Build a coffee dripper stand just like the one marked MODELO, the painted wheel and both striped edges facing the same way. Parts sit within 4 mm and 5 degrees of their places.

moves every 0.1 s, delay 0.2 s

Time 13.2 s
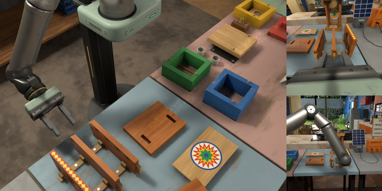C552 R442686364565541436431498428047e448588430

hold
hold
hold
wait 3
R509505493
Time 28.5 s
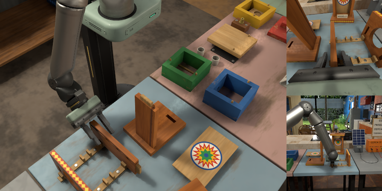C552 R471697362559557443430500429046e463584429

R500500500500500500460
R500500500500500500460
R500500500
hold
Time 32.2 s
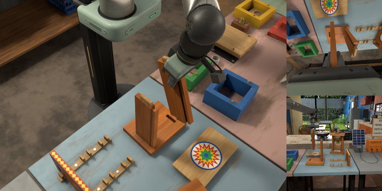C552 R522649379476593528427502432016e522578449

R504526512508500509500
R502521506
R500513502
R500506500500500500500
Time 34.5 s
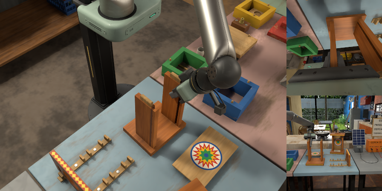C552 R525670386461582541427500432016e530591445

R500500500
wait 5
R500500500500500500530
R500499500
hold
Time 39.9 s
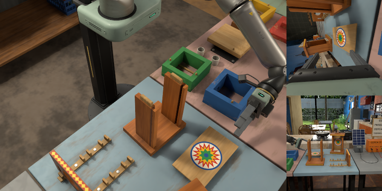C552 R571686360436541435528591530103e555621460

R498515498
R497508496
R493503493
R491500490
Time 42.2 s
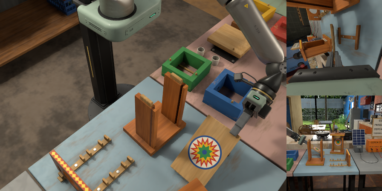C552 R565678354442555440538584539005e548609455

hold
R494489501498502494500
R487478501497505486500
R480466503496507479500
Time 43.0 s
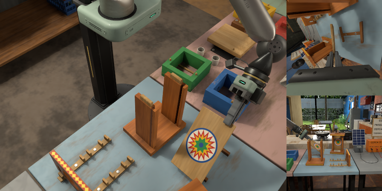C552 R557663355456568441565569531005e539586459

R475456503498512474500
R474455504500513475500
R473455505503515477500
R473456506506517478500
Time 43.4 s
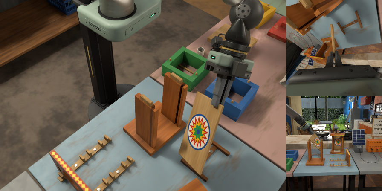C552 R546643356478579442592536515005e520565465

R474457507509518479500
R473457507511521481500
R471459507513524483500
R472463508515525487500
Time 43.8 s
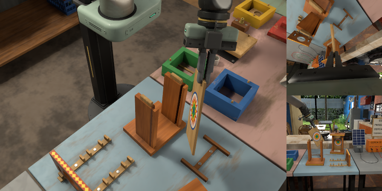C552 R532621359496589455599498487005e501554469

R473468508517526492500
R476474507518526496500
R478479507518524498500
R482486506514519499500
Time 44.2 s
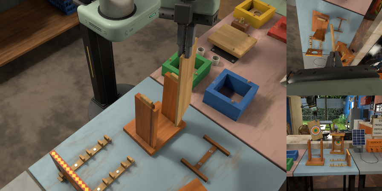C552 R521607362499597475588488453005e498555464

R488494504510514499500
R494504502506508500500
R497511500
R500511501501501500500
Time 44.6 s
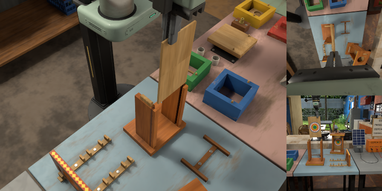C552 R514600365498600496570498428005e497561454

R500506501
hold
hold
hold
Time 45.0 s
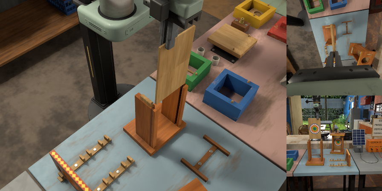C552 R513604365498600499567500426005e498561454

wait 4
R500501500
R499504500
R499505500
R499505500
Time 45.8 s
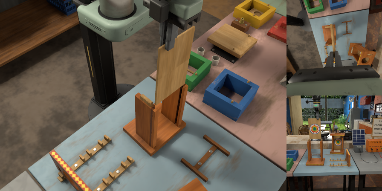C552 R513605365498600498567500426005e498561454

R500505500
R500505500
R500505500
R500503500
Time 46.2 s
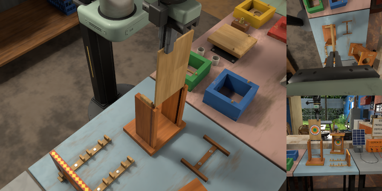C552 R512607365498600499567500426005e498561454

hold
hold
R499509500500500499500
R499519499
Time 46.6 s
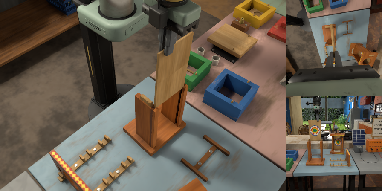C552 R512608365498600499567500426005e498561454

R499525499501499499500
R500529499
R500534499
R500538500
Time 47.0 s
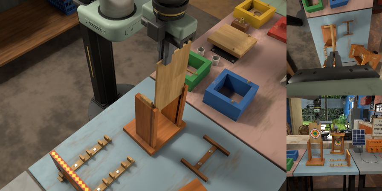C552 R512618365499600500568500427005e498561454

R500540500
R500540500
R500540501
R501540501
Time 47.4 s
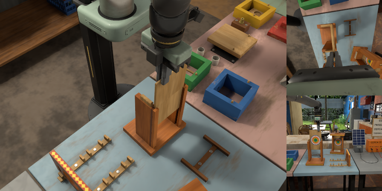C552 R512634365499600500568500427005e499562454

R501537500
R500532500
R500523500
R500514500
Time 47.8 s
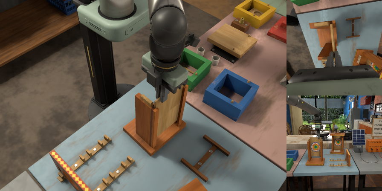C552 R512653365499600499568500427005e501565450

R500506500
hold
hold
R500499500500500500525
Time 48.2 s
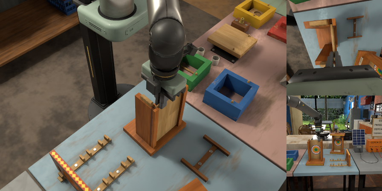C552 R512656365499600500568500427005e501566449

hold
hold
hold
hold
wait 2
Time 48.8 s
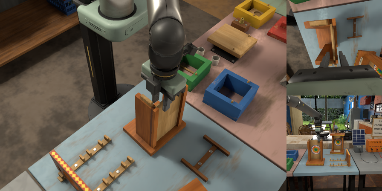C552 R512656365499600499568500427030e501566449

hold
R500487500
R499476500
R495475502497502500500
R488481503493505501504
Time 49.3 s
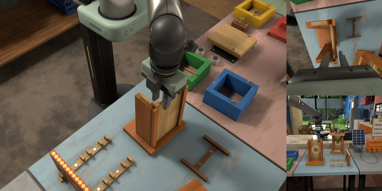C552 R512652365499600499568500427030e501566450

R478488506488508502500
R469495507483511503503
R463497508480514503500
R460497509478515503503
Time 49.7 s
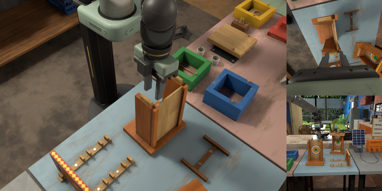C552 R503645367496598482559488420037e498556462

R459497510478515503500
R459496510478515504503
R458497509478515504500
R456499508478515503503e518499519
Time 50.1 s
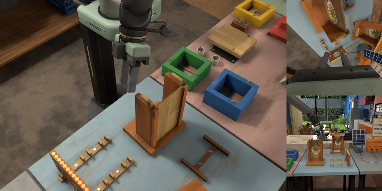C552 R485644371483586453541462417043e495548478

R453504502478514502500
R451508496479512502500
R452513487482510502500
R454519481486508501500
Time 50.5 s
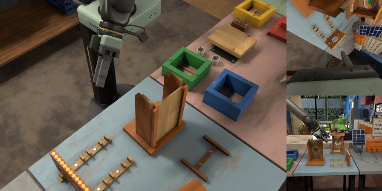C552 R467645373471569434527440425046e503549482

R458525475488505500500e517537446
R465528471488503499500e511542442
R476533467485502497500e511551442
R486536464480502495500
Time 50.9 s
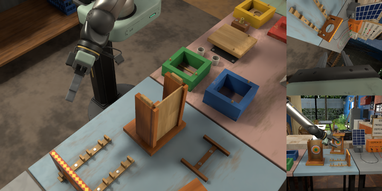C552 R446655362464552423519423439046e517567458

R501537464477501494500
R512536465475501493500
R518534468474501492500e517572472
R520531471476500492500e514568480
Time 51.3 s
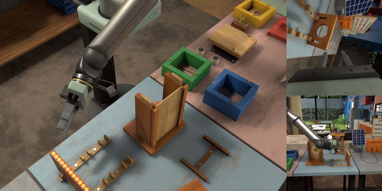C552 R445668349465531412512408463046e521588441

R517525479481500494500e507551487
R511518486487501496500e503536492
R506511492492501498500e502522496
R504507496496500499500
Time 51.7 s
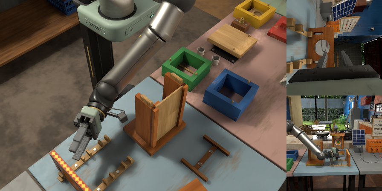C552 R452680338467505406501400494046e527614432

hold
hold
hold
hold
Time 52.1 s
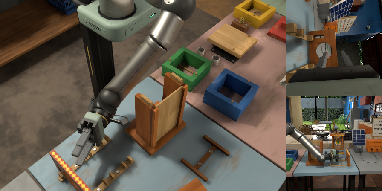C552 R453682336467500406500400500046e527621431

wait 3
R495500486
R489500473
R486500469
R489499472
R495500483e492509494
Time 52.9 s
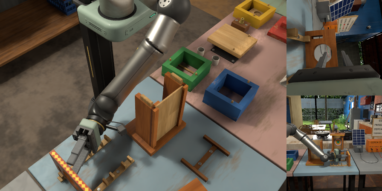C552 R450682328466500406500400500046e523622428

Re500506499
hold
R500500500500500500460
R500500500500500500460
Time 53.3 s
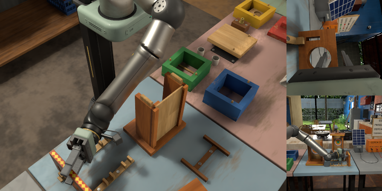C552 R448682322466500406500400500046e519625425

R500500500500500500460
R500500500500500500483
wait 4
R500487500
R500474500
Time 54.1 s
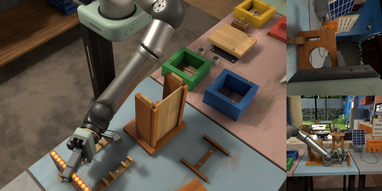C552 R448682322466500406500400500016e519625425

R500469500
R500473500
R500483500
hold
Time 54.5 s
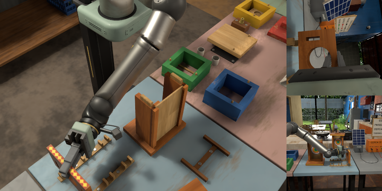C552 R448673322466500406500400500016e519617427

hold
hold
R502493504505499508500e506498504
R504486507511497516500e513492510
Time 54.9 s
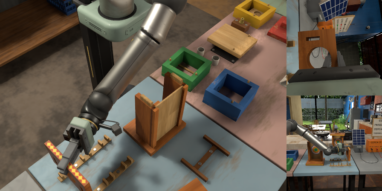C552 R448669322466500406500400500016e519614428

R507480512516496523500
R508476514519496528500
R508474515521496530500
R508473516521496531500e518478524
